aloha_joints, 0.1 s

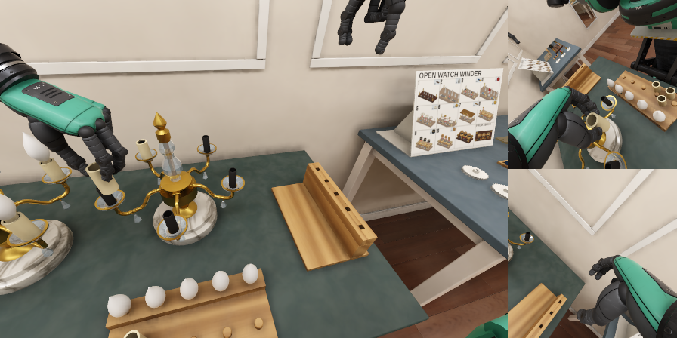R joints 137 63 -92 86 97 -86 13, 535 -331 465, 1 0 -100, 98 20 1, 66, tips 15 6 124, 24 87 125, 6 87 125, -10 40 66, -21 39 59. L joints 94 52 -66 95 124 -92 -58, 457 155 295, -2 -2 -100, 28 96 -3, 20, tips 15 -29 124, 24 -64 126, 6 -64 125, -10 -42 56, -22 -42 51. Torso joints 221. Base. Head -14 32. Camera 153 -22 520, 73 -21 -65, -24 -97 4
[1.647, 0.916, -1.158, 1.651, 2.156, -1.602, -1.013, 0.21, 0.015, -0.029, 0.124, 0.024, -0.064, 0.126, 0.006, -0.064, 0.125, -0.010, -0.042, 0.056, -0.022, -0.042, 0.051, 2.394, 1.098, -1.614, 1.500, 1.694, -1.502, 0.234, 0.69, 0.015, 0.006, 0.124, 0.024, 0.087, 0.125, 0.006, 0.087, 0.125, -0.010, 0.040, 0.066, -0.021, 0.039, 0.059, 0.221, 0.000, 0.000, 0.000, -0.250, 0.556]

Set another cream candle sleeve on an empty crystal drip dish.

[1.644, 0.924, -1.154, 1.503, 2.108, -1.606, -1.047, 0.05, 0.017, -0.042, 0.121, 0.023, -0.057, 0.124, 0.006, -0.060, 0.124, -0.010, -0.041, 0.057, -0.021, -0.042, 0.051, 2.395, 1.097, -1.614, 1.499, 1.695, -1.503, 0.234, 0.69, 0.015, 0.006, 0.124, 0.024, 0.087, 0.125, 0.006, 0.088, 0.125, -0.010, 0.040, 0.066, -0.021, 0.039, 0.060, 0.221, 0.000, 0.000, 0.000, -0.250, 0.556]
